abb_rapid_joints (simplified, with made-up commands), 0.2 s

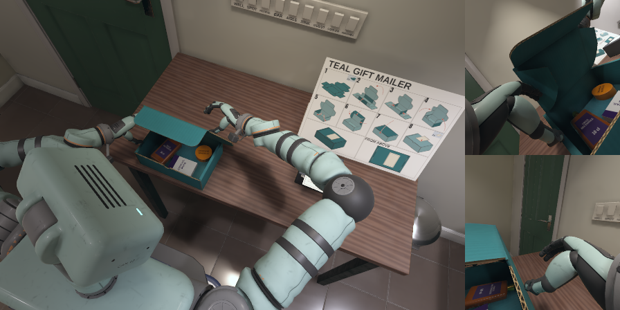R joints 110 54 -107 95 33 16 103, 555 23 971, -21 70 -69, 78 55 32, 50, tips 13 8 105, 17 71 105, 3 71 105. L joints 19 79 -21 136 24 -35 80, 480 215 911, 46 -36 -81, -79 26 -56, 76, tips 14 1 104, 17 -87 104, 4 -87 105. Torso joints 178. Base. Camera 91 -223 1686, 46 17 -87, 38 -93 2
T_ROB_R: MoveAbsJ [110.0,53.9,-107.1,95.1,32.6,16.4,103.1], v10, fine, tool0;
T_ROB_R: g_MoveTo 50.5;
T_ROB_R: Set_thumb [12.9,7.8,104.7];
T_ROB_R: Set_index [17.4,70.8,105.3];
T_ROB_R: Set_middle [3.3,70.8,105.1];
T_ROB_L: MoveAbsJ [18.5,79.5,-21.1,135.8,24.0,-35.0,80.3], v10, fine, tool0;
T_ROB_L: g_MoveTo 75.5;
T_ROB_L: Set_thumb [13.9,0.8,103.7];
T_ROB_L: Set_index [17.2,-87.4,104.2];
T_ROB_L: Set_middle [3.5,-87.3,105.0];
Set_torso [177.8];
Set_base [0.0,0.0,0.0];

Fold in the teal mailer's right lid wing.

T_ROB_R: MoveAbsJ [109.8,53.7,-107.0,94.9,32.7,16.3,103.1], v20, fine, tool0;
T_ROB_R: g_MoveTo 55.1;
T_ROB_R: Set_thumb [15.8,3.4,104.7];
T_ROB_R: Set_index [17.5,70.7,105.3];
T_ROB_R: Set_middle [3.2,70.4,105.0];
T_ROB_L: MoveAbsJ [17.7,76.4,-21.2,134.6,20.9,-34.4,79.5], v80, fine, tool0;
T_ROB_L: g_MoveTo 79.6;
T_ROB_L: Set_thumb [11.0,2.4,103.7];
T_ROB_L: Set_index [17.1,-92.0,102.6];
T_ROB_L: Set_middle [3.5,-86.6,105.0];
Set_base [-0.1,0.1,0.0];
